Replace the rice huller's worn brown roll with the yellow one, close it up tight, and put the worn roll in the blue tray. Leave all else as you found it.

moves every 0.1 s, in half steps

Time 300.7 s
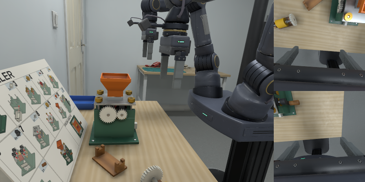C516 R512518467500600500486500599110e574443512 L524528377500600500486500599110e599446377

R502498501 L502498501
R502494501 L502494501
R502482501e498482499 L502480501e498482499
R502464501e498464499 L501464503e498464499
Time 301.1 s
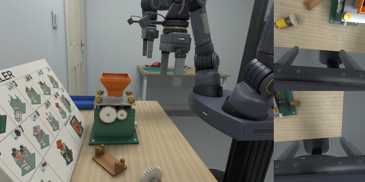C516 R512515466501600500486500599110e574442512 L524525377500600500486500599110e600445377

R501452503e500454500 L502452501e500454500
R501446503e502456501 L502446501e502456501
R502450501e500458500 L502448501e502458501
R502454501e500458500 L501454503e500458500
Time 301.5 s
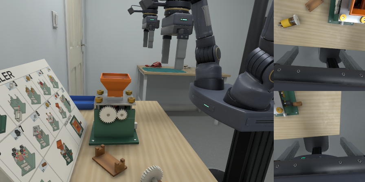C516 R512505467500600500486500599110e574432512 L524514377500600500486500599110e600435377

R502460501e498460499 L501460503e498460499
R502462501e498460499 L502464501e498460499
R502472501e497460497 L502474501e496462501
hold
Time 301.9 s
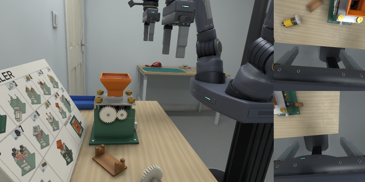C516 R512498467500600500486500599110e574424512 L524507377500600500486500599110e600427377

hold
L502498501
hold
hold
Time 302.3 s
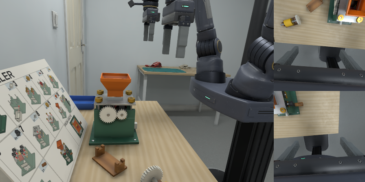C516 R512498467501600500486500599110e574423511 L524508377500600500486500599110e599426377

B501501500
B505508500
L502498501 B511518501
R501500496 B519530501
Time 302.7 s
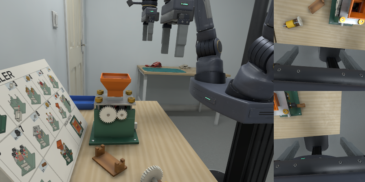C516 R510498462500600500486500599110e572423508 L522507372500600500486500599110e598426373

B525539501
B530547501
B533551502
B533552502
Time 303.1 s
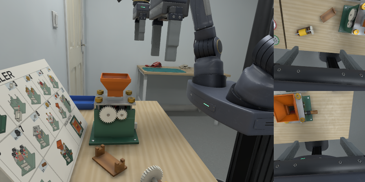C516 R501498442501600500485500599110e563423487 L514508352500600500485500599110e589426353

B533552502
B530547501
B526541501
B520533501
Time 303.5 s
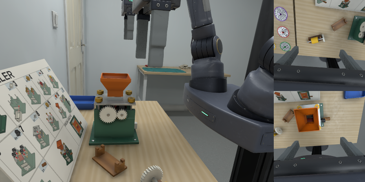C516 R490498417501600500485500599110e553423465 L503508327500600500485500599110e580426330

B514523501
R502498505 B507511500
hold
hold
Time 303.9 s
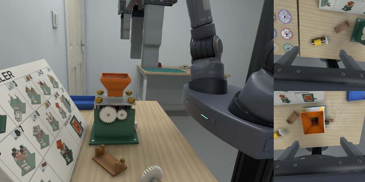C516 R489498413500600500485500599110e550423458 L502507323500600500485500599110e577426323

hold
hold
hold
hold
hold
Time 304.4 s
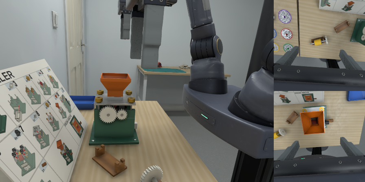C516 R489498412501600500485500599110e550423458 L502507323500600500485500599110e577426323

E496502
E477509
E449521
E425531
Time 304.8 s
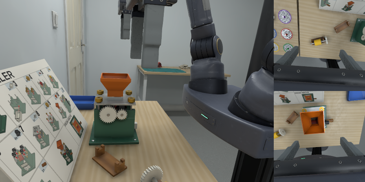C516 R489498412501600500485500599110e550423458 L502507323500600500485500599110e577426323

E419533
E436526
hold
hold
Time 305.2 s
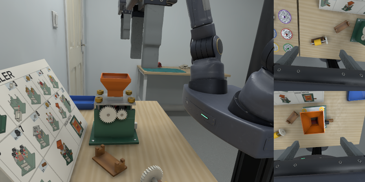C516 R489498412501600500485500599110e550423458 L502507323500600500485500599110e577426323

hold
hold
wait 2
R502502500
R500514496
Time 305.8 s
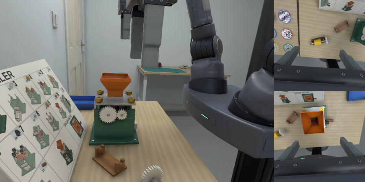C516 R489498412500600500485500599110e550423458 L502507323500600500485500599110e577426323

R498532492
R494556486
R491574478
R491584476
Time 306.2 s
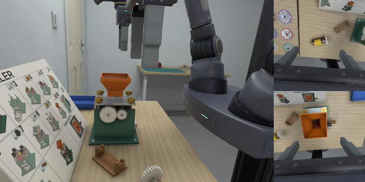C516 R487509409501600500485500599110e546425454 L502507323500600500485500599110e577426323

R491582476500502502500
R493562484
R496538490
R498518496
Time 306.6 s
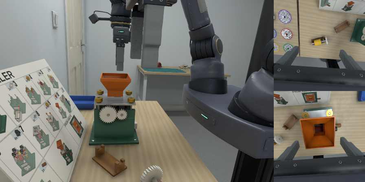C516 R485523405500600501486500599110e540428448 L502507323500600500485500599110e577426323

hold
hold
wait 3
R504498502
hold
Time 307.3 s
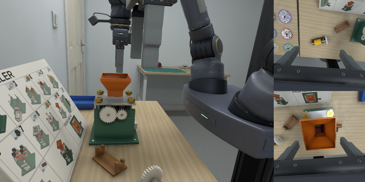C516 R485524405500600500486500599110e539428447 L502507323500600500485500599110e577426323

hold
R502498502
hold
R500500502
R494512500
R488526500
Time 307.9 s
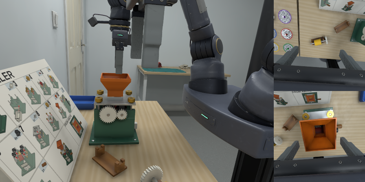C516 R484526405500600500486500599110e539428447 L502507323500600500485500599110e577426323

R490540500
R494546500
R498542500
R500534502
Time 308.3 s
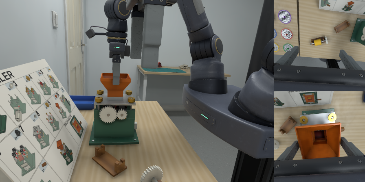C516 R482535405500600500486500599110e534431444 L502507323500600500485500599110e577426323

R502516502
hold
hold
R502500502500498500496
hold
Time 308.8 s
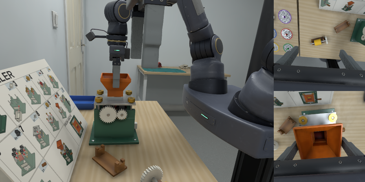C516 R483537405500600500485500599110e533432443 L502507323500600500485500599110e577426323

hold
R502498500500500500496
hold
R502498500498500500496
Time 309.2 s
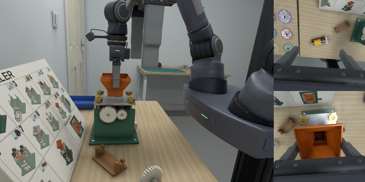C516 R483537405500600500485500599102e533432443 L502507323500600500485500599110e577426323

hold
R502498502500502500496
hold
hold
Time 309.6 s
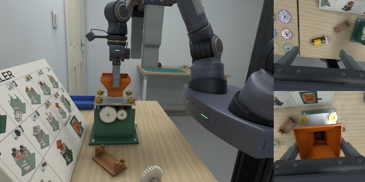C516 R483537405500600500486500599100e533432443 L502507323500600500485500599110e577426323

hold
hold
R502482502
R502466504
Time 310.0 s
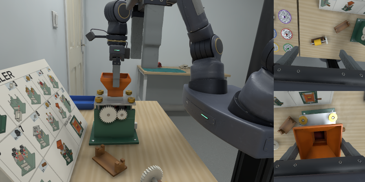C516 R483535405500600500486500599100e534431444 L502507323500600500485500599110e577426323

R500460508500506500500
R501466518500514500500
R496480548500522500500
R493496580500528500500
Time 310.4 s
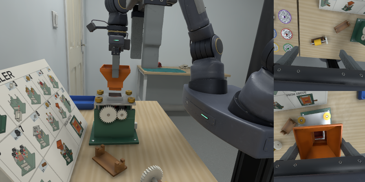C516 R482529409500600500495500600100e537429447 L502507323500600500485500599110e577426323

R490506602500534500500
R490510606500534500500
R492516598500532500500
R493524590500530500500
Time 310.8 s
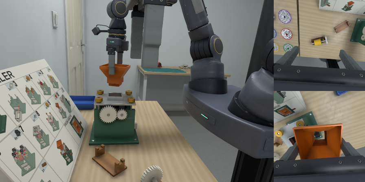C516 R480531431500600500519500598100e539428456 L502507323500600500485500599110e577426323

R497524570502522500500
R496524554502518502500
R496532556500520502500
R494544568500524500500
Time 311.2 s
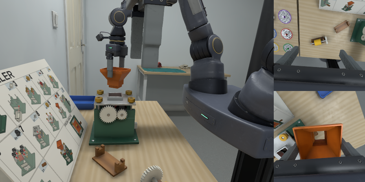C516 R478538444500600500535500594100e537429460 L502507323500600500485500599110e577426323

R493556578500530500500
R493564578500534500500
R495566580500536500500
R493570582500536500500
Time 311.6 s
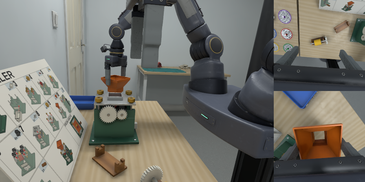C516 R477551461501600500557500582100e529434463 L502507323500600500485500599110e577426323

R493568582500534502500
R495566578500532502500
R496560556500528500500
R497550530502520500500
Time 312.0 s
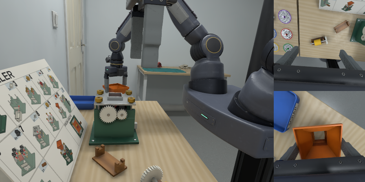C516 R475566477500600499575500566100e519443468 L502507323500600500485500599110e577426323

R500536512502512502500
R502524502500504502510
R502512500
hold
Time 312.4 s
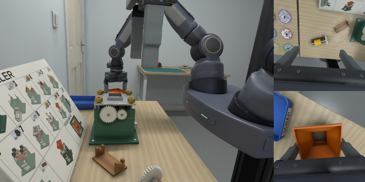C516 R475572479500600500578500562100e516447469 L502507323500600500485500599110e577426323

R502498500
hold
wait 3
R502498498
hold
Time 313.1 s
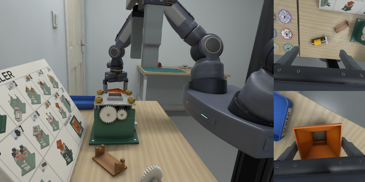C516 R475572479500600500578500562110e516447468 L502507323500600500485500599110e577426323

hold
hold
R502482500
R502466500
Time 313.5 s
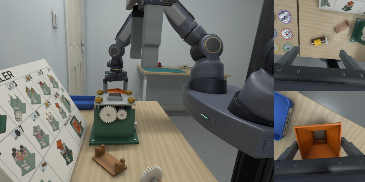C516 R475570478500600500578500562110e516446468 L502507323500600500485500599110e577426323

R502452500
R502448496500502500460
R507454476500502500460
R514460451500502500460
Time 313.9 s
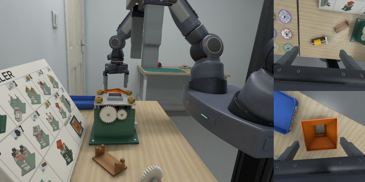C516 R476560475500600500579500562104e522440467 L502507323500600500485500599110e577426323

R521464425500504500500
R527462407500504500460
R530462399500504500460
R530464401500504500468
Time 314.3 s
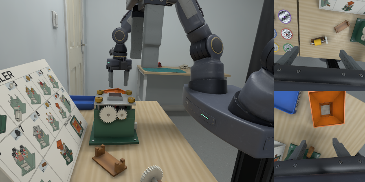C516 R481552455499600500581500559070e530433457 L502507323500600500485500599110e577426323

R530464399500504498500
R530464399500504498500
R530466399500504500500
R530472399498504500500
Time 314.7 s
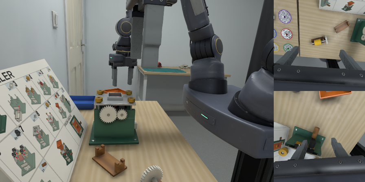C516 R487545433500600501582500557056e538429447 L502507323500600500485500599110e577426323

R530478397498506500500
R530484397
R530486395500504500500
R530488395500504500500
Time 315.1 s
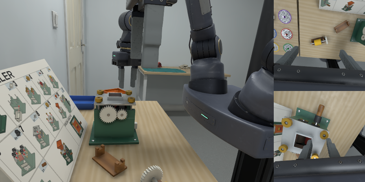C516 R493542411500600501584500554038e543428437 L502507323500600500485500599110e577426323

R529490405498504500500
R525494421498504500500
R516510447
R509528474
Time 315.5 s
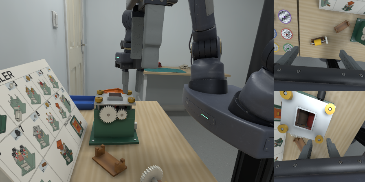C516 R497542397500600500586500552038e546429427 L502507323500600500485500599110e577426323

R504538494
R502534500
R502520502
R502506502
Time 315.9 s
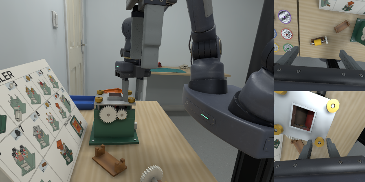C516 R498549395500600500586500552038e543432424 L502507323500600500485500599110e577426323

hold
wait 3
R500498504
hold
hold
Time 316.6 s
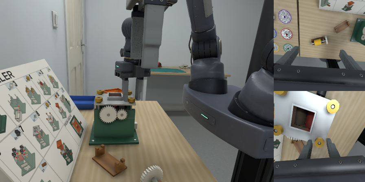C516 R498548396500600500586500552038e543432424 L502507323500600500485500599110e577426323

hold
R502504502
R502506502500502500474
R502504502
hold
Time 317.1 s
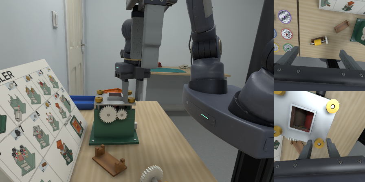C516 R498549396500600500586500551038e542432423 L502507323500600500485500599110e577426323

hold
hold
hold
hold
hold
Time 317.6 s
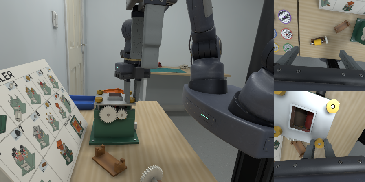C516 R498550396500600500586500551023e542432423 L502507323500600500485500599110e577426323

R502500502500456500500
R502500502500414500500
R502500502500394500500
R502500502500392500500
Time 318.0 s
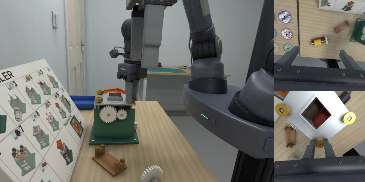C516 R498550396500600500552500586023e539432428 L502507323500600500485500599110e577426323

R502500502500394500500
R502500502500396500500
R502500502500398500500
R502500502500398500500
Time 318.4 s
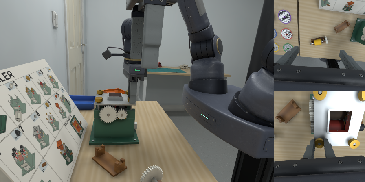C516 R498549396500600500467500594023e533433435 L502507323500600500485500599110e577426323

R502500502500396500500
R502500500500398500500
R502500500500398500500
R502500500500396500500
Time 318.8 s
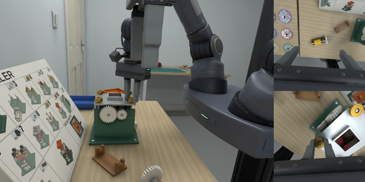C516 R498549396500600500410500545023e528435442 L502507323500600500485500599110e577426323

R502500500500396500500
R502500500500398500500
R502500500500398500500
R502500500500396500500
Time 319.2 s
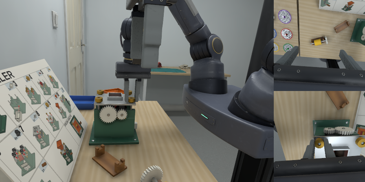C516 R498549396500600500405500470023e523438448 L502507323500600500485500599110e577426323

R502500500500396500500
R502500500500396500500
R502500500500398500500
R502500500500396500500
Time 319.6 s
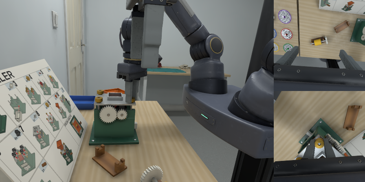C516 R498549396500600500445500417023e519442453 L502507323500600500485500599110e577426323

R502498500500398500500
R502498500500394500500
R502500500500396500500
R502500500500406500513
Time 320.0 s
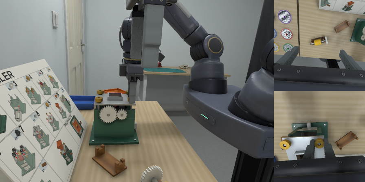C516 R498549396500600500527500404023e515446458 L502507323500600500485500599110e577426323

R502500500500446500500
R502500500500496500500
R502500502500552500500
R502498502500592500500
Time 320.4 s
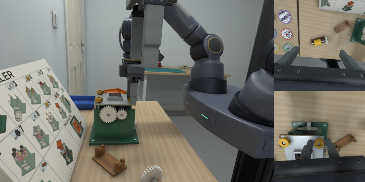C516 R498550396500600500517500401036e514447458 L502507323500600500485500599110e577426323

R502498502500610500500
R502498502500614500500
R502498502500612500500
R502498500500614502500
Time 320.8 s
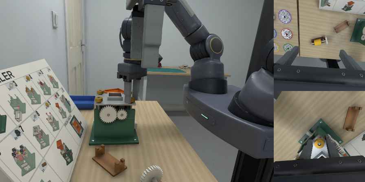C516 R498549396500600500438500422036e519442453 L502507323500600500485500599110e577426323

R502500500500614500500
R502500502500612500500
R500498502500612500500
R502498502500614500500
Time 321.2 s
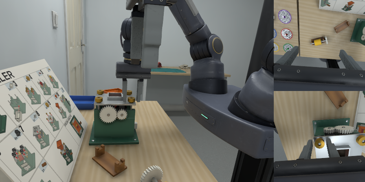C516 R498549396500600500400500494036e524438447 L502507323500600500485500599110e577426323

R502498500500610500500
R502498502500612500500
R500498502500614500500
R502500502500614500500
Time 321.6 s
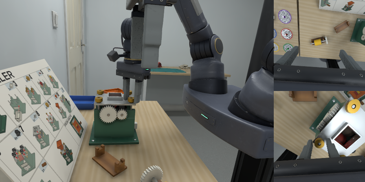C516 R498549396500600500428500570036e529435441 L502507323500600500485500599110e577426323

R502500502500612500500
R502500502500612500500
R502498502500614500500
R502498500500614500500
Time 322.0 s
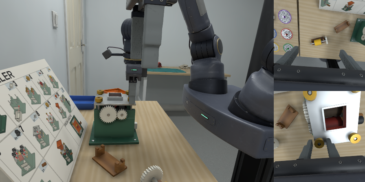C516 R498549396500600500493500600036e534433434 L502507323500600500485500599110e577426323

R502498500500614502500
R500498502500612502500
R502500502500610500500
R502500502500614500500
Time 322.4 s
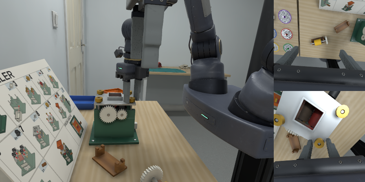C516 R498549396500600500570500571036e540432426 L502507323500600500485500599110e577426323

R502498502500610500500
R502498502500614500500
R500500502500614500500
R502500502500602502476
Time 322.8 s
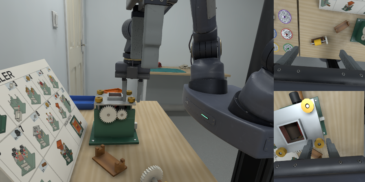C516 R498549396501600500600499496036e546433417 L502507323500600500485500599110e577426323

R502498502500558502500
R502498502500502500500
R500500502500448500500
R502500502500408500500
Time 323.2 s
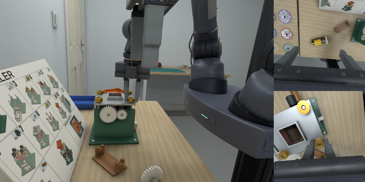C516 R498549396500600501599500487024e547433416 L502507323500600500485500599110e577426323

R502500502500390500500
R502500502500384498500
R502500502500388498500
R502500502500386500500
